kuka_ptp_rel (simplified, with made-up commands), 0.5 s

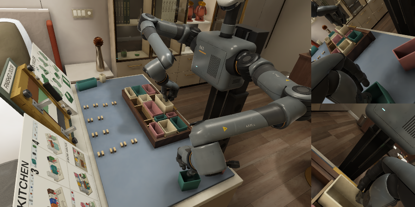R joints 100 37 -88 105 139 -84 -106, 367 22 110, -1 0 -100, -100 -9 1, 0, tips 17 40 123, 24 55 124, 6 53 124, -14 43 56. L joints 52 85 -57 83 132 -88 -99, 497 404 73, -1 -2 -100, 28 96 -2, 10, tips 17 -33 123, 25 -61 125, 6 -59 125, -13 -40 66. Torso joints 663. Base. Camera 826 705 632, -41 -72 -56, -89 45 7

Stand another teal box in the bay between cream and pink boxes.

R: PTP_REL {A1 -2.39, A2 -2.04, A3 -2.74, A4 -0.84, A5 -2.94, A6 2.78, A7 -1.28}
L: PTP_REL {A1 -0.40, A2 -0.24, A3 -0.11, A4 -0.08, A5 -0.19, A6 0.39, A7 -0.30}
L: GRIP(0.2)
L: SET_thumb({thumb_x 0.1, thumb_y -3.4, thumb_z 0.0})
L: SET_index({index_x -0.5, index_y 5.8, index_z 0.2})
L: SET_middle({middle_x 0.0, middle_y 5.5, middle_z 0.2})
